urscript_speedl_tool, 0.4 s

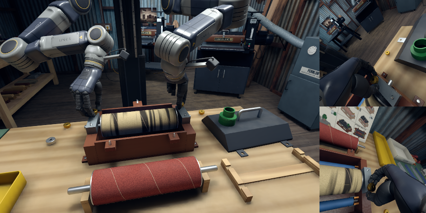R -219 280 480, 0 100 0, -34 0 -94, 21, tips 15 28 124, 24 63 126, 6 65 126, -10 41 66, -21 39 60. L 74 281 532, 0 100 0, -25 0 -97, 22, tips 15 -30 125, 24 -67 125, 6 -66 126, -10 -40 66, -21 -39 60. Base. Camera 397, 0 48 88, 100 0 0

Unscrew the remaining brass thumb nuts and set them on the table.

speedl(in_tool([-0.001, 0.000, 0.001, 0.01, 0.00, -1.93]), a=5) # right
rq_move(246) # right
set_thumb([0.002, 0.030, -0.009]) # right
set_index([-0.004, -0.015, -0.007]) # right
set_middle([0.000, -0.014, -0.006]) # right
set_ring([0.000, 0.000, -0.010]) # right
set_little([0.002, 0.001, -0.012]) # right
speedl(in_tool([0.001, -0.002, 0.000, 0.00, 0.01, -1.92]), a=5) # left
rq_move(245) # left
set_thumb([0.005, -0.029, -0.011]) # left
set_index([-0.003, 0.013, -0.003]) # left
set_middle([-0.001, 0.017, -0.006]) # left
set_ring([0.000, 0.000, -0.011]) # left
set_little([0.003, -0.002, -0.012]) # left
set_base([0.000, 0.000, 0.000])
